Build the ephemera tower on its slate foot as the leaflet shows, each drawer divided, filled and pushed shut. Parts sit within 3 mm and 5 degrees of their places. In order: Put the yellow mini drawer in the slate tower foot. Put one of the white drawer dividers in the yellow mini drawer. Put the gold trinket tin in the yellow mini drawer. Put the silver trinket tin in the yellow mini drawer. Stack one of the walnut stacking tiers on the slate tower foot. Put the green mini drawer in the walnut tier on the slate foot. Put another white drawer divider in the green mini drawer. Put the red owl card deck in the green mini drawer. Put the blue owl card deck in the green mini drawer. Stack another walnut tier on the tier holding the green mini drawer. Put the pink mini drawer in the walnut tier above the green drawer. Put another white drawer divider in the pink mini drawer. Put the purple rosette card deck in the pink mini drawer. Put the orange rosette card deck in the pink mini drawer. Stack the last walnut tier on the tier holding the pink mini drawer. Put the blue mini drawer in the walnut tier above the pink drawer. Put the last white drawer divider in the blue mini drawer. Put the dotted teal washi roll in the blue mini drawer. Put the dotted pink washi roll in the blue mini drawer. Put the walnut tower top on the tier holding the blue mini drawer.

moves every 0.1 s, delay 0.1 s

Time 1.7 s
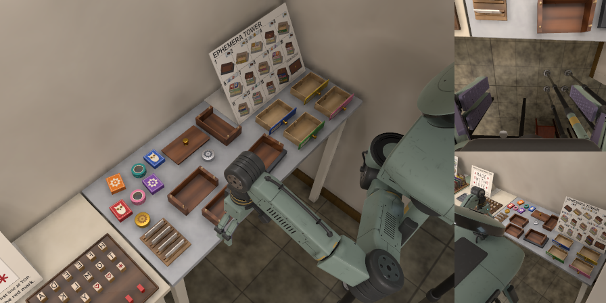C554 R511745371500600500567500574120e581718325

hold
B500502500
B502506500
B503511500
B505517500
B506523500
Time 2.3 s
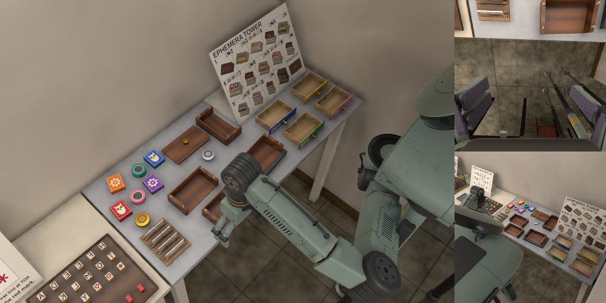C554 R508745368500600500567500574120e578718322

B508528500
B509532500
B510536500
B511539500
B512541500
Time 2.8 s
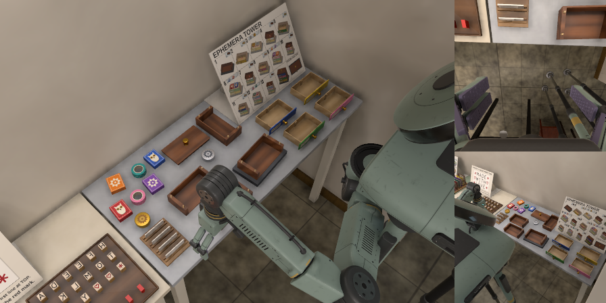C554 R492745359500600500567500574120e562718313

B512543500
B512543500
B512543500
B512543501
B512541501
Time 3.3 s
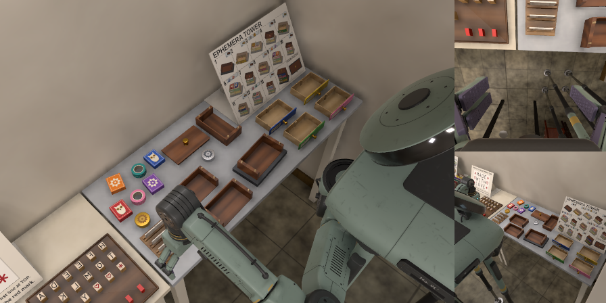C554 R470745345500600500567500574120e542718300

B511539500
B510536500
B509532500
B508526500
B506522500
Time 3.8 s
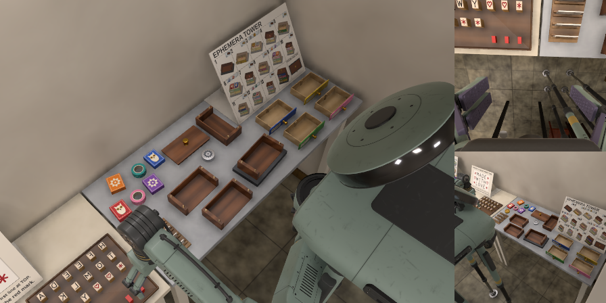C554 R456745336500600500567500574120e527718290

B504517500
B503511500
B502505500
hold
hold
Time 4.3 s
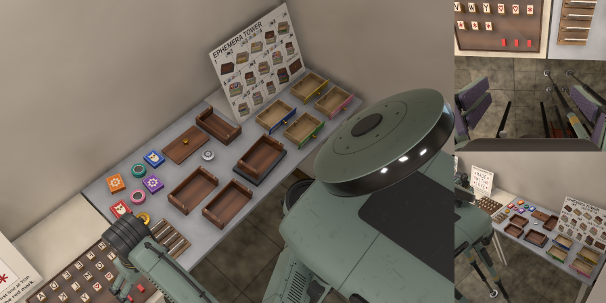C554 R452745334500600500567500574120e522718288

hold
hold
R505501508500502500460e504492501
R512503518500504500460e510482502
R520504530500507500460e516472504
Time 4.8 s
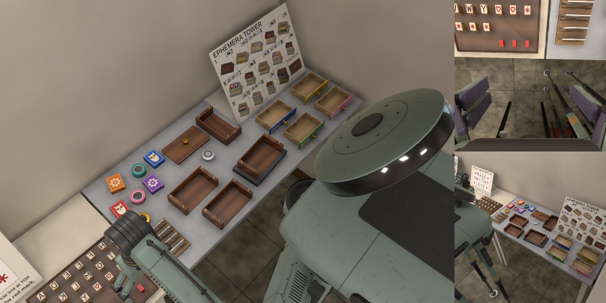C554 R455746339500600500570500571120e524714288

R525506538500509500500e510478505
R528507543500510500500e502490503
R529507545501510500500e494498503
R530507546501510499500e490496505
R530507546501510499460e485498506
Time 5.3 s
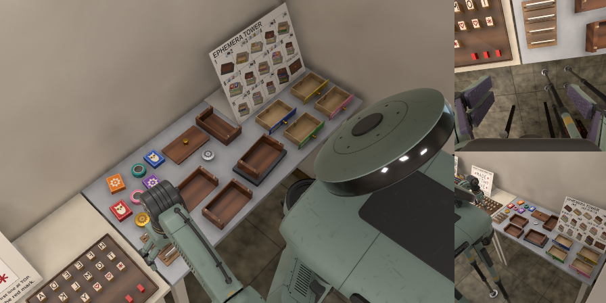C554 R471750361500600499582501558102e525707290

R530507547501511499460e477502508
R530507547501511499460e474501510
R529507546501511499460e474494515
R529506545501510500460e472493518
R530507546501510500460e461502522
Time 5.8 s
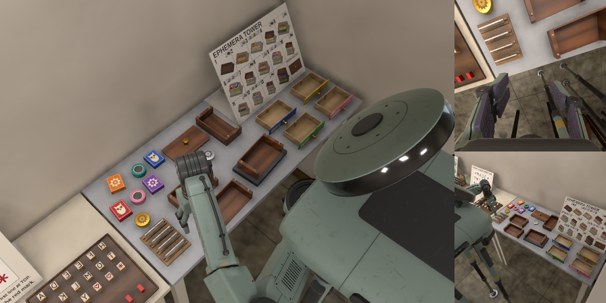C554 R487753384499600499591501541056e512705297

R529507547501511500462e457501528
R529507547501511499500e456499534
R530507547501511499500e452503541
R530507547501511499500e451504548
R530507546501510500500e454504555
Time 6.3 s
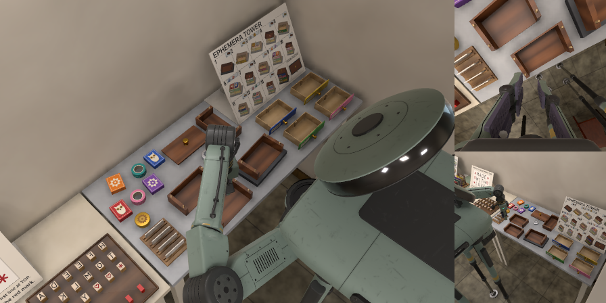C554 R501757406500600500597500525023e489705317

R530507547501510500500e457505562
R529507546501510500500e460511566
R530507547501511499500e469505569
R529507546501511499500e477506569
R530506546501511500500e483507572
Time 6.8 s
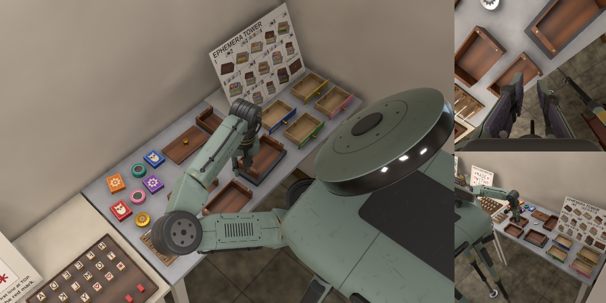C554 R517761430500600499600500506023e472707352

R529507546501510500500
R529507546501510500500
R529506546501510500500e500511568
R529507547501510500500e503516567
R529508547501510499500e510510561
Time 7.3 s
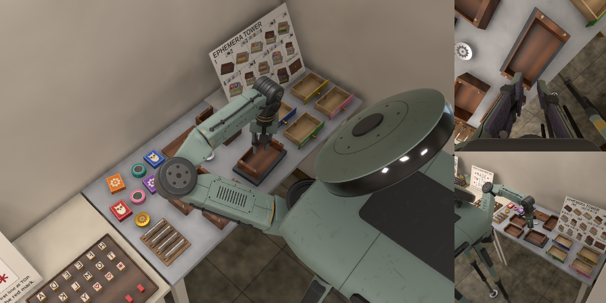C554 R534765456500600499599500486023e471711389

R530507546501511500500e516502556
R530506547501511500500e520502554
R529507547501510500500e522504550
R529507547501511499500e525505548
R529507547501511500500e527507546
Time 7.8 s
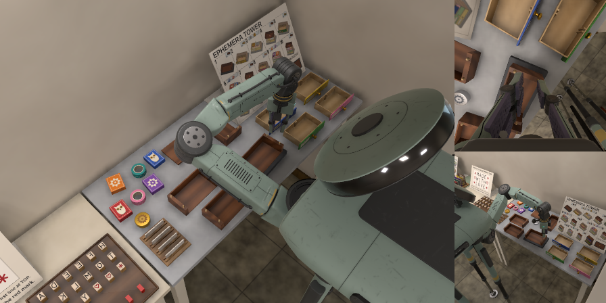C554 R549768477500600499595500468023e482712417

R529507547501510500500e529508543
R530508548501510500500e533508542
R529507546501510500500e534509538
R529507546502511500500e536509536
R529507547502511500500e539509534
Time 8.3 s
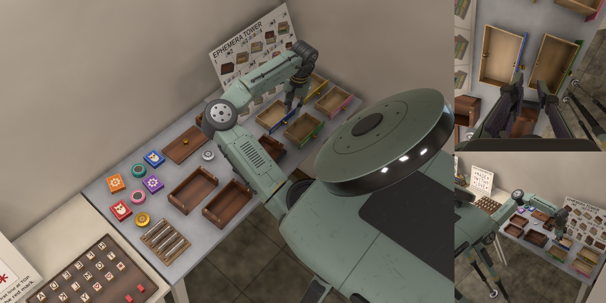C554 R567772503500600499586500449023e501717438

R528507547501511500500e542508531
R529507547501510500500e545511529
R529507547501510500500e549512527
R528508546501510500500e552511523
R526510543502510500500e553511521
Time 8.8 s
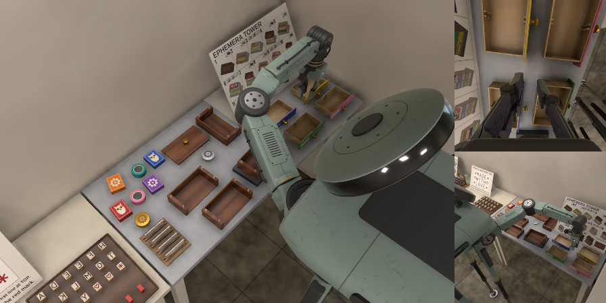C554 R581776524500600498577499436023e527722453

R522513537502508500500e549512516
R514515525502506500500
R506515513
R500510505
hold
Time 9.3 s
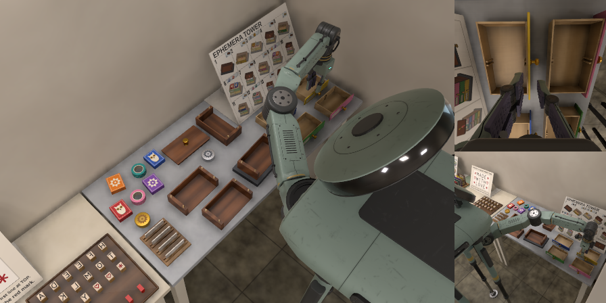C554 R588782535500600500571500429023e542727458

hold
R499500500500500500500
hold
R500501500
R500506501
R499512501
